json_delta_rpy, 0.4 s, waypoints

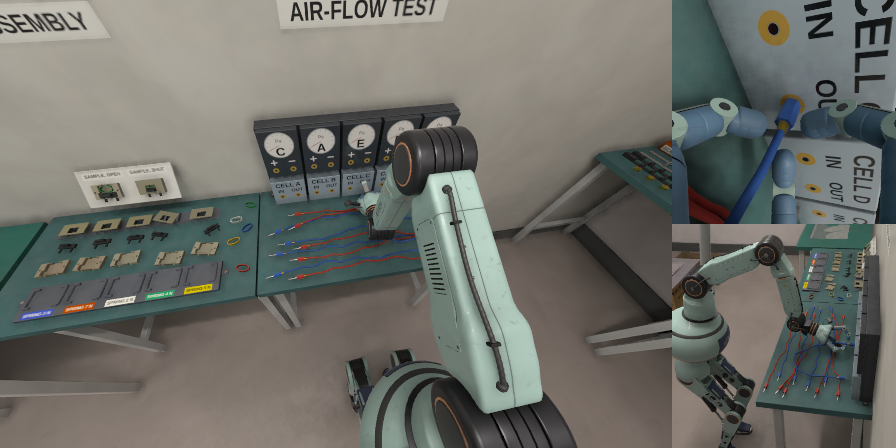R 645 -33 45, 94 -11 -32, 17 -68 71, 27, tips 0 -22 133, 19 11 132, -19 11 133. Base. Head -10 54. Camera 46 197 693, 58 -10 -81, -17 -98 0

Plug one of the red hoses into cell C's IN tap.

{"arm": {"position": {"x": -39.5, "y": 4.1, "z": 55.1}, "rotation": {"roll": 2.9, "pitch": 0.2, "yaw": 5.3}, "thumb": {"thumb_x": 0.0, "thumb_y": 0.1, "thumb_z": 0.0}, "index": {"index_x": -0.2, "index_y": -0.5, "index_z": 0.2}, "middle": {"middle_x": -0.8, "middle_y": 0.1, "middle_z": 0.2}}, "base": {"forward": 0.2, "left": 0.0, "turn_left": 0.0}, "head": {"pan": -0.1, "tilt": -0.1}}
